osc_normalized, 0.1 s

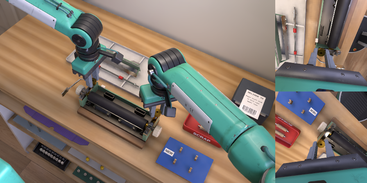R 530 -235 101, 0 0 -100, -75 66 0, 23. L 526 1 93, 0 0 -100, -100 0 0, 23. Base. Camera 102 -382 812, 52 27 -81, 51 -86 5

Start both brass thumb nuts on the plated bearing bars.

[0.001, 0.002, -0.005, -0.004, 0.000, -0.159, 1.00, -0.001, 0.003, -0.004, -0.001, -0.001, -0.160, 1.00, 0.000, 0.000, 0.000]
